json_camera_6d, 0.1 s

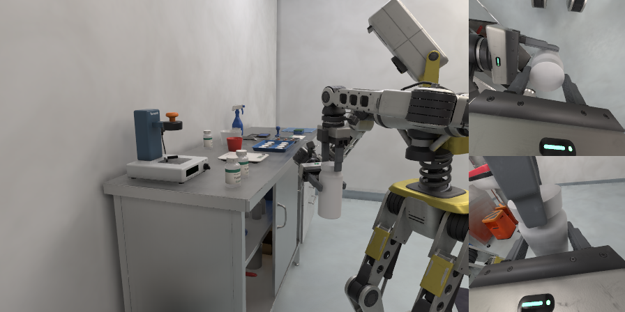R 303 94 1011, 24 43 -87, -97 7 -23, 70. L 300 28 1000, 2 98 21, 26 20 -94, 61. Camera 1257, -2 -98 -21
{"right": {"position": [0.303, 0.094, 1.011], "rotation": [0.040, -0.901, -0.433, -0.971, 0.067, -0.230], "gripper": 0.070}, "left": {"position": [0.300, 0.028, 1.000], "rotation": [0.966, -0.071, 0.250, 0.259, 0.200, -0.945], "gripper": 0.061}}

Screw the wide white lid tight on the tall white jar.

{"right": {"position": [0.303, 0.095, 1.011], "rotation": [0.045, -0.901, -0.432, -0.970, 0.064, -0.233], "gripper": 0.056}, "left": {"position": [0.300, 0.026, 1.000], "rotation": [0.988, 0.016, -0.152, -0.152, 0.212, -0.965], "gripper": 0.046}}
